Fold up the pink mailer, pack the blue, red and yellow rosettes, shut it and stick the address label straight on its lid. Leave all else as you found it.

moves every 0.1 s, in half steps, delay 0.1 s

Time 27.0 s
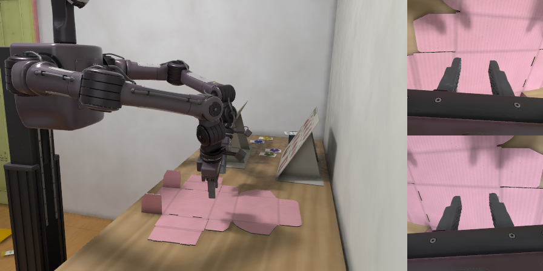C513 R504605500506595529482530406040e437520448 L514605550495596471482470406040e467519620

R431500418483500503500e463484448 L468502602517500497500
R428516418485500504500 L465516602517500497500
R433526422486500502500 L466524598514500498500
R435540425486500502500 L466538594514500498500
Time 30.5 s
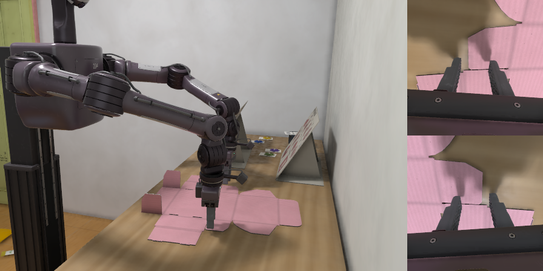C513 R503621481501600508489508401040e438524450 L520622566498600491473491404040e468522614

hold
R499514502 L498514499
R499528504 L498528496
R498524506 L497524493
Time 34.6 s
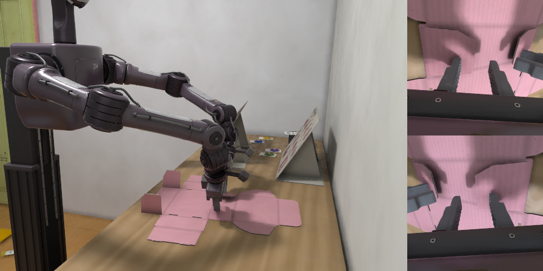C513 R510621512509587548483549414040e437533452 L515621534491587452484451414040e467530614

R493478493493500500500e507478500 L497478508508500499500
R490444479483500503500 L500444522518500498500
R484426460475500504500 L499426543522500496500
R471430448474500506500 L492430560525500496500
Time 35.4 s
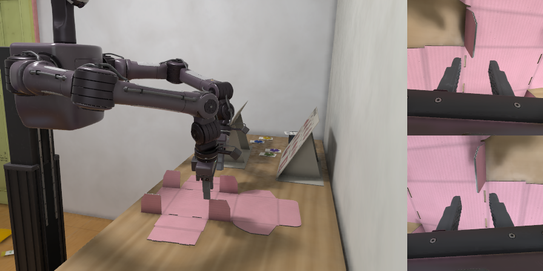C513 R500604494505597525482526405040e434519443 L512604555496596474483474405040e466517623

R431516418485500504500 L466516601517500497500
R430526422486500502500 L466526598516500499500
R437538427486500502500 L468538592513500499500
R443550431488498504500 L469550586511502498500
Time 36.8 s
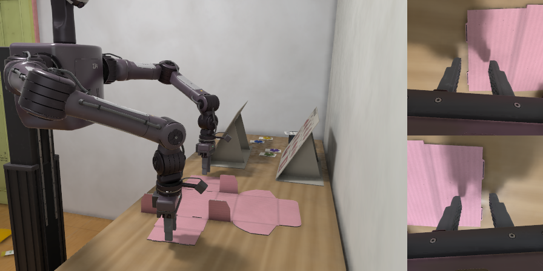C513 R475621464501600509489509401040e415521425 L501622592498600491473491404040e454519644

R499496502500498500500 L498496499
hold
hold
hold
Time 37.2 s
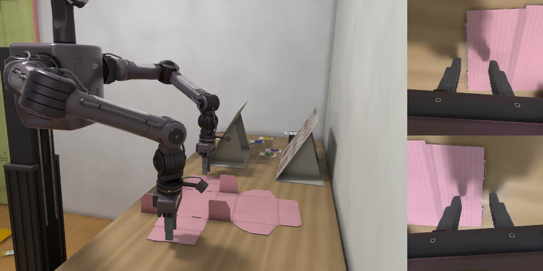C513 R476621464501600509490509401040e416521426 L501621592498600491473491404040e454519644

R496516502 L497514498
R494530505500502500500 L498528496
R497526508 L497526493
R500512510 L497514491500502500500
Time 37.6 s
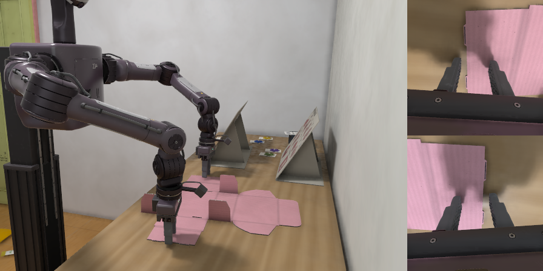C513 R475625465501600509489509401040e416523426 L501625591498600492473491404040e455521643

R499502512 L495502489
R500500517 L494502484
R501500516 L494502484
R500500510 L496502485
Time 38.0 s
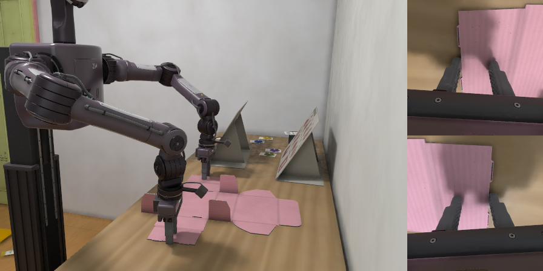C513 R476626467501600508489508401041e418524427 L500626590498600493473493404041e456522642

R500500510502498497500 L495500487496500499500
R500498510503498495500 L495500487494500498500
R500496510505498489500 L495496487491502492500
R500494510505498482500 L495494487489504485500
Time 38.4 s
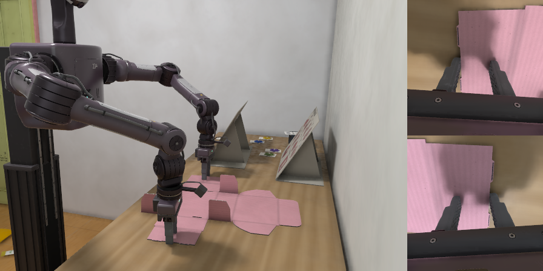C513 R476626467503600507489508401042e417524427 L500626589500600493474493404042e455522642

R500492510505498472500 L495492487484504477500
R501490513506498467500 L495490487482502473500
R501484513507508476500 L495486487482492480500
R502482514514516488500 L500482486483482493500
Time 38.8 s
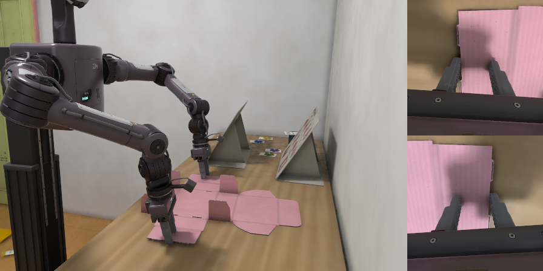C513 R475625467521597508490511401042e408524421 L500625589517597485472490404041e448522651

R505484513516520494500 L501484484483480500500
R505484513517518497500e491496496 L500484486482484505500
R503476517519504504500 L497476483482496512500
R502470521524490512500 L495470479485510519500
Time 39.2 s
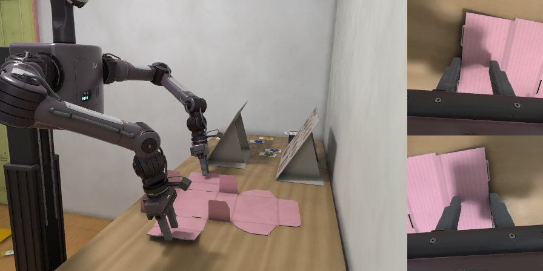C513 R476621467525596513477519405042e403524419 L501622589518596478486480403042e444522655

R503470524525484517500 L493470475486516524500
R505474528523484519500 L493474471485516529500
R507478539520490516500 L491478460487510522500e537492467
R509482550514494512500 L489482449491504516500
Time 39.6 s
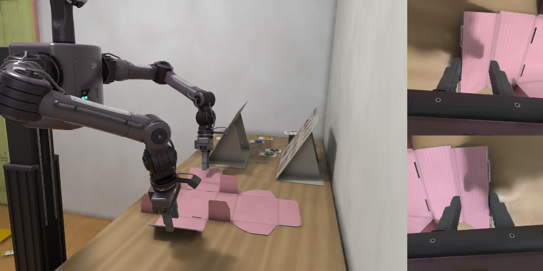C513 R477616470511595529482531407041e406522420 L500616585499595469481469407041e447520652

R510478556508498506500 L487478445
R509470560503500502500 L485470441
R507462561497500500500 L483462440503500500500
R508456559494500501500 L485458441506500499500
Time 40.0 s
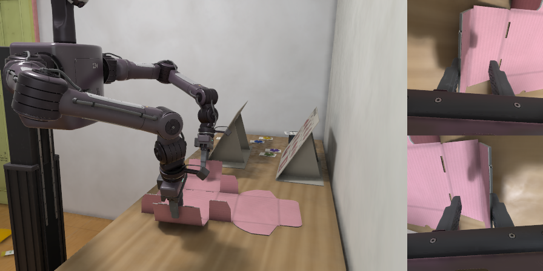C513 R479610482506594533481533408041e412522423 L498611573494594467482467407040e452519647

R511460561492500501500e548482533 L486460439508500499500
R511464564492498501500e553478539 L487464438508500499500e530482453
R510472566492498501500 L486470436508500499500
R512478567492500501500 L485478434509500497500
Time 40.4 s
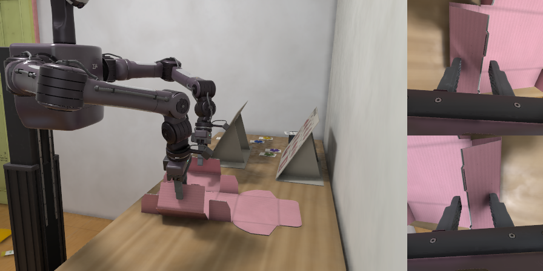C513 R482602495505596526481527405041e421518430 L495602561495596474482473405040e457516640

R510488563492500501500 L485488438508500499500
R507492549493500500500 L489492453506500499500
R498478503 L498478496
R490460459498500499500 L506460541501500498500
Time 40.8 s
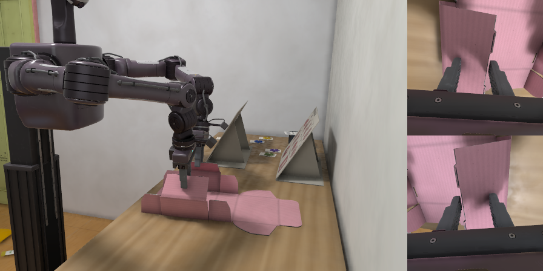C513 R484599506504598520481521404041e431516439 L493600550496598479482479404040e463514629

R482444431492500501500e472454473 L511444568507500497500e482464533
R483440427488500504500e477430484 L510440573514500498500e484444520
R490460452492500501500e486448495 L506460548e491458506
L502486518
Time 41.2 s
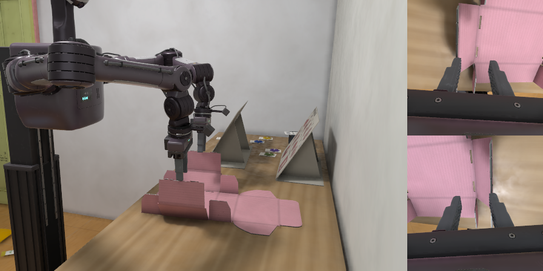C513 R481588492503599514481515403040e425506434 L496588563498599485482485403040e460506635

R500500497 L500500503
hold
hold
L496498499501500498500
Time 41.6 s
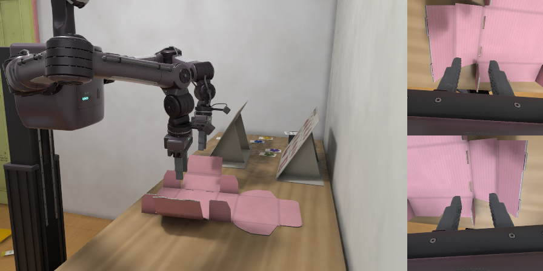C513 R481588491503599514481514403040e424504434 L496588564497599486482485403040e459505636

R494498501
hold
R496500499
hold
hold
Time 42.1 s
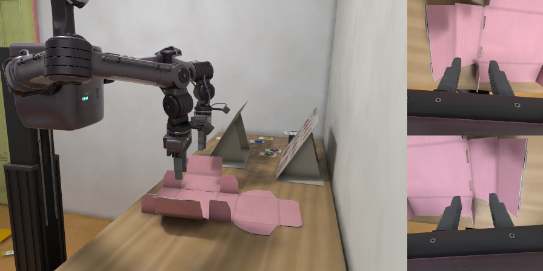C513 R481588491503599514481514403040e424504434 L496588564498599486482486403040e459505635

hold
R502500518493472500540e528480534 L470500487506530495530e508476479
R505502538486444500540e548462560 L445502471512558489500e511468466
R508504545484434499540e551468570 L438504467515566486500e516482460
R510510541485434497540e543482564 L438510469514566488500
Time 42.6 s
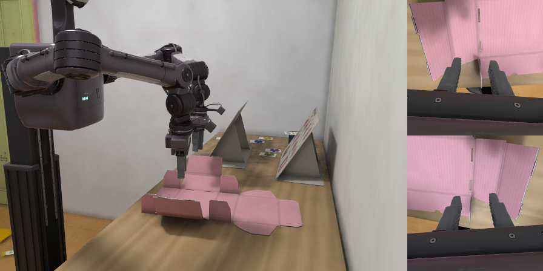C513 R481588495501600509502509400040e429500440 L490588561500600491460492409040e460501632

R513516538492434494535e532492549 L442514467511568491500
R512522535500434493500e520502531 L445518467508568491500
R513532531508434491500e510518510 L448526466506566495500
R514538529514434490500e507526500 L451532469504566498500
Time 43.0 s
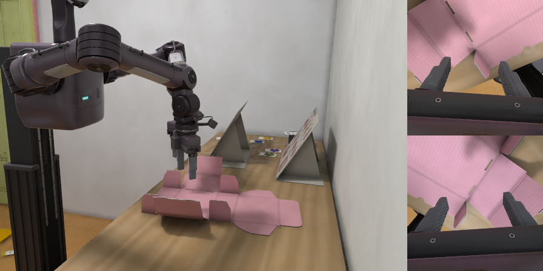C513 R484592504501600503550502413080e436498450 L478592554505600498420503440070e463499624

R513544526515434489500 L453538470504566498500
R513552526515434489500 L455544471504564498500
R511562527515440489500 L458556473503554500500
R509570526512448489500 L463568477501542498500
